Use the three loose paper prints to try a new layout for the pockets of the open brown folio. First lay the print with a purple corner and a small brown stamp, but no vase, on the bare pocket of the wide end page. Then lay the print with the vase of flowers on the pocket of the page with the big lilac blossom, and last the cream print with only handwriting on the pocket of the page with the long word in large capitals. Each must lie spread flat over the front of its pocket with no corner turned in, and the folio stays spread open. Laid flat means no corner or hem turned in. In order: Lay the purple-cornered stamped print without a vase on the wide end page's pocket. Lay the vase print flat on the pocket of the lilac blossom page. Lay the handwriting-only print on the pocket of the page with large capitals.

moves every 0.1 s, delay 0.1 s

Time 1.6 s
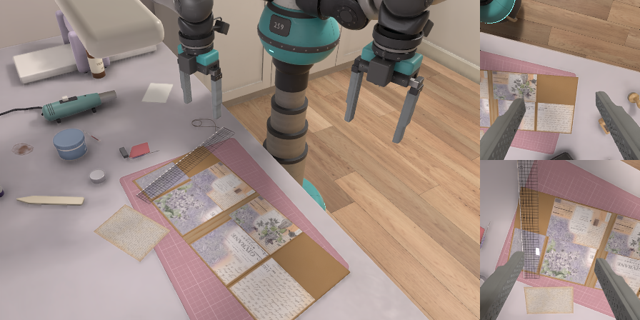C542 R478632444499600500576500435080e452583506 L556610395500600501576500435080e601559444

hold
R497500504
R492500510
R485500518
R479500525
R474500530
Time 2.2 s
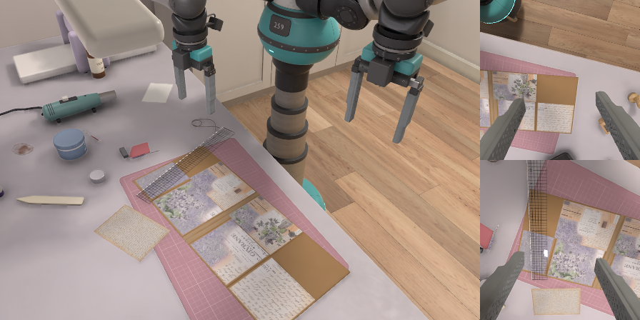C542 R473632450499600499576500435080e448583510 L556610395500600501576500435080e601559444

R471500533
R471500534
R471500535
R472500534
R474500531
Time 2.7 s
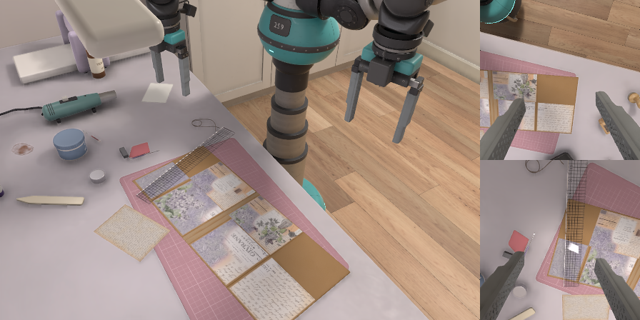C542 R457632468499600499576500435080e435585529 L556610395500600501576500435080e601559444

R478500525
R484500518
R490500511
hold
hold
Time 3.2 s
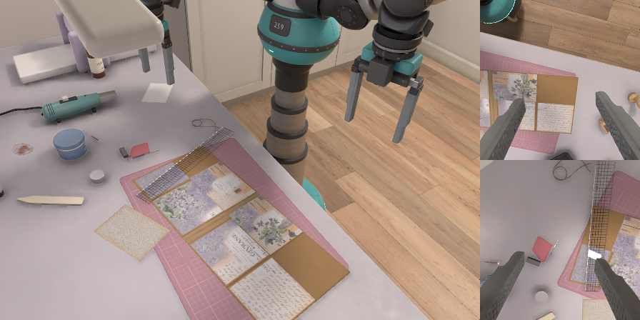C542 R448632479499600499576500435080e430587543 L556610395500600501576500435080e601559444

hold
hold
R500500500
L502501500
L507503499
L513506498500499501500
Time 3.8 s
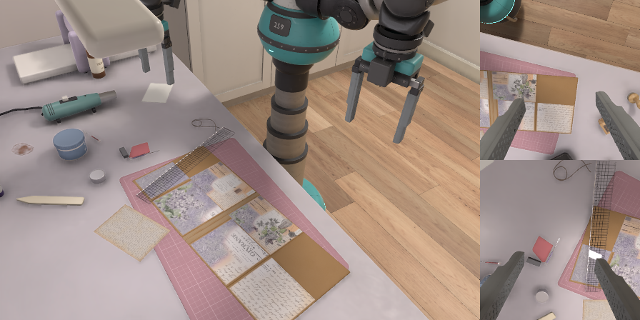C542 R448632478499600500576500435080e430587543 L557611395500600501576500435080e601559444

L519510497501498501500e512508503
L524515497502498501500e515510504
L527520498502499502500e518515504
L528525500502499502500e521520505
L527532502503500502500e521525504
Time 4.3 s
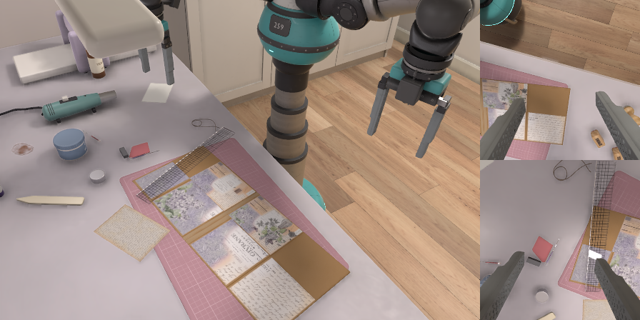C542 R448632479499600500576500435080e430587543 L569619394497600503577504437080e609565446

L524538504504502503500e519528503
L518544507505504504500
L510549510506506504500
L499554514507509504500
Re499500500 L487555517506512505500e502542497
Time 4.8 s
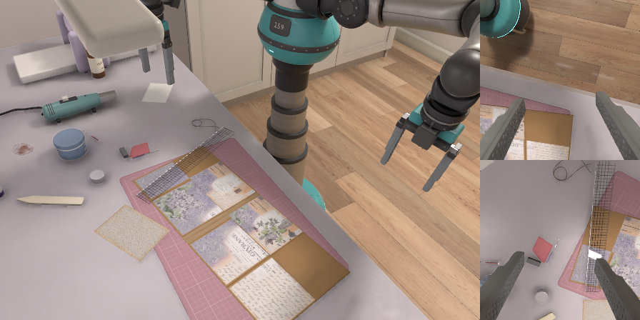C542 R448632478499600500576500435080e430587543 L578643398491599513572516432080e619583447

L475554519506515506500e496546494
L461551521505519507500e487544490
L452548523504522506500e480543489
L443540524502525506500e473539487
L437533525500527507500e467532485
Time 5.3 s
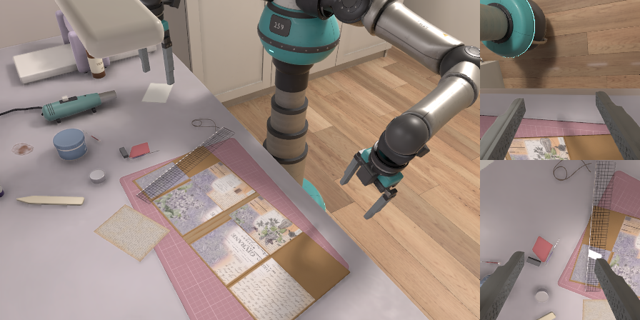C542 R448632478499600500576500435080e430587543 L558671409487595527541530414080e614607443

L434525526498529507500e462526485
L434517527496530506500e458520485
L436510526494531505500e455513485
L440504525492530504500e455508487
L445500524491529503500e456500488
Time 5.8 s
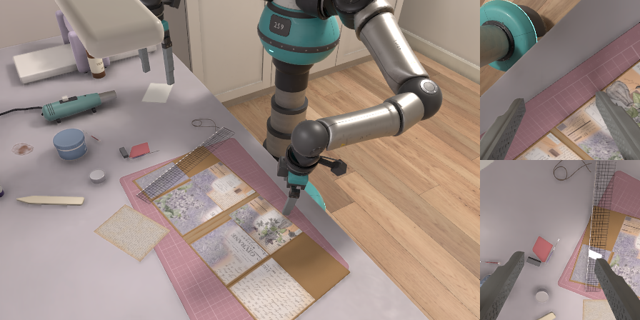C542 R448632478499600500576500435080e430587543 L522681424492596527484526405080e592620435

L451497523490528503500e458496490
L458495519490526503500e462493493
L465494517490523502500e466491495
L470493514490520501500e470489496
L476494511491517501500e474491498
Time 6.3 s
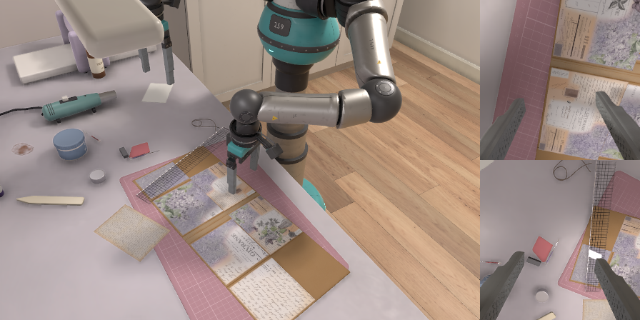C542 R448632478499600500576500435080e430587543 L498679435498599510438507422080e569618430

L482495508493514500500e480492499
L487496506494511500500e483493500
L491497504496507500500e490494500
L495498502498503500500
hold
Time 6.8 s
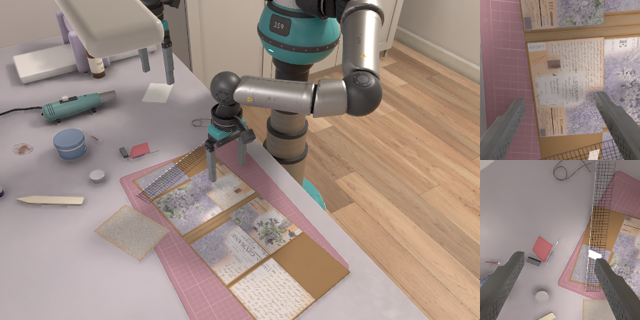C542 R448632478499600500576500435080e430586543 L490676439499600499423499436080e558614430

hold
L500504501
L499509502500501500500
L498515503
L497519503
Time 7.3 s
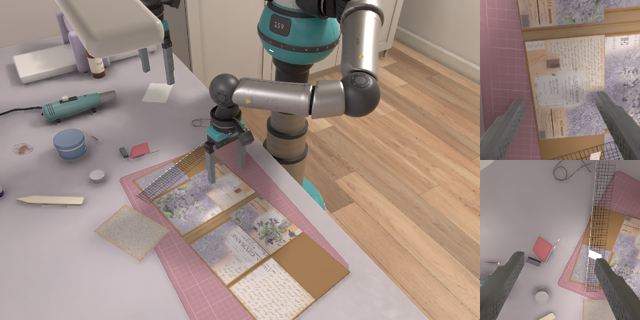C542 R448632478499600500576500435080e430587543 L490679439499600499422498437080e558614430

L498518502501501500500
L499514501
L500509501
L500505500
hold
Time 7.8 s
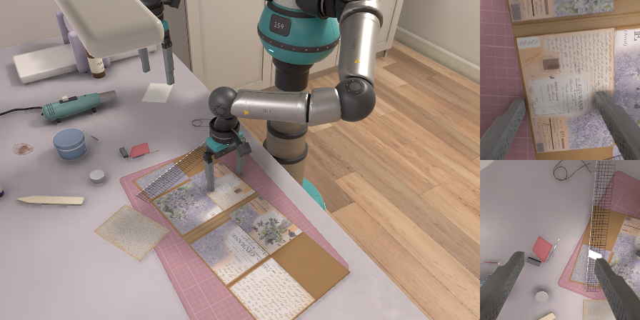C542 R448632478499600500576500435080e430587543 L489686440499600500421499438080e556618431

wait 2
L500501501
L500501501500500501484
L502501502
L503501502
L502501501
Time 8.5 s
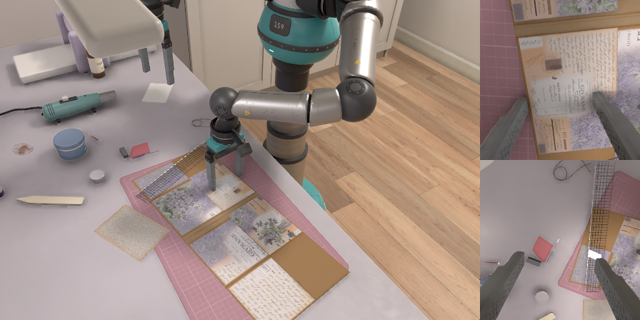C542 R448632479499600500576500435080e430587543 L489687441498600500421499438069e557619431

hold
hold
L501501500500500500493
hold
hold
L500501500
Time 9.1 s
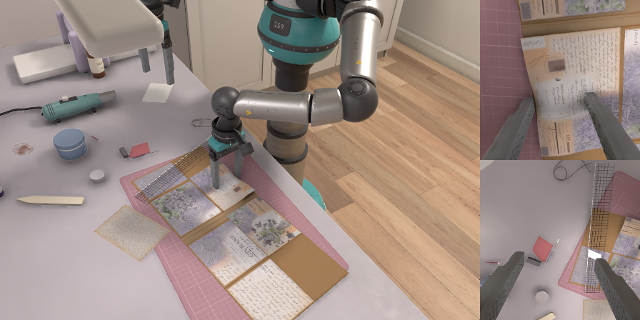C542 R448632479499600500576500435080e430587543 L490687441498600500422499438057e558619431

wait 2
L500501500500500500497
L499499500
L499498499500500500494
L497495498
L496493497500500500497
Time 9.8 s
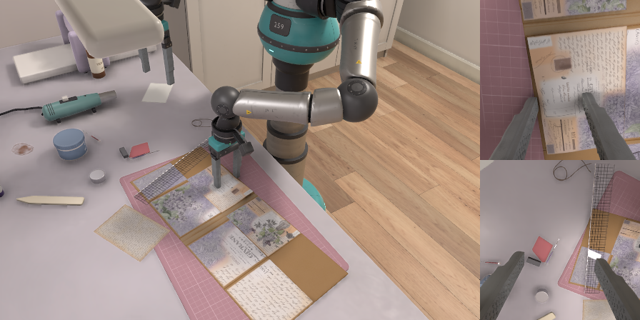C542 R448632478499600500576500435080e430587543 L490686441499600500422499438049e558618431

L495492496
L495491496500500500495
L494487495
L494485495
L496489498
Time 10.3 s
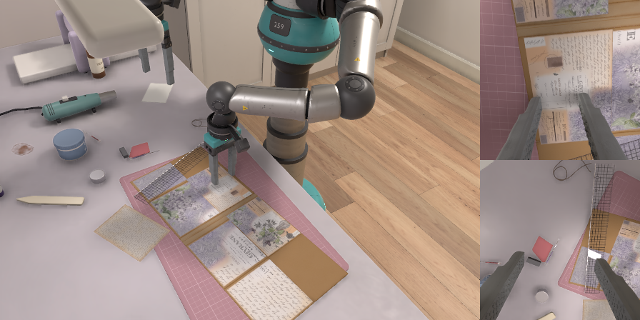C542 R448632478499600500576500435080e430587543 L487681439499600500422499438041e555616431

hold
L500500500
hold
L500501500500500500519
L501503501
